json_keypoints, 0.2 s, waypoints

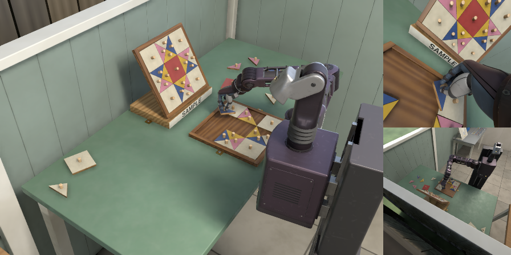R 401 -468 67, 0 0 -100, 95 -31 0, 4, tips 13 31 105, 20 46 106, 5 49 105, -8 35 50, -18 34 46. Base. Camera -9 779 1011, 32 -71 -63, -91 -41 1
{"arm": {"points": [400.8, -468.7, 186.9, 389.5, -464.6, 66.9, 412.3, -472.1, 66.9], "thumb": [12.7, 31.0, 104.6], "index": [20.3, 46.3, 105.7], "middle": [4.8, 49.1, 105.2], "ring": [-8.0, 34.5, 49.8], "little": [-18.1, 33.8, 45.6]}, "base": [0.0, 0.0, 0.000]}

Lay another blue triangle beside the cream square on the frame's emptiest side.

{"arm": {"points": [395.3, -473.5, 172.9, 385.0, -470.2, 52.9, 403.9, -476.7, 52.8], "thumb": [13.7, 37.8, 102.6], "index": [19.7, 42.6, 104.5], "middle": [4.7, 46.1, 103.9], "ring": [-8.0, 34.6, 49.6], "little": [-17.9, 33.8, 45.7]}, "base": [-0.6, 0.2, -0.001]}
